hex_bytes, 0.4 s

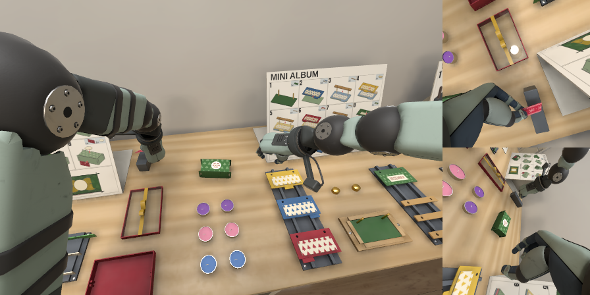R 132 389 333, 13 94 32, -89 -3 45, 16, tips 12 20 105, 13 60 106, 5 37 62, -8 34 55. L -237 441 411, -50 57 65, -35 -82 45, 0, tips 13 -33 105, 14 -42 105, 6 -37 58, -8 -35 51. Base. Head 0 46. Camera 524, 0 72 69, 100 0 0

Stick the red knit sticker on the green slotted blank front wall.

7FE87A87D6BA8538E3CCC80080080080080080080080080080080080076E7CB6D07C3B072F8FFF800800800800800800800800800800800800800800800800800
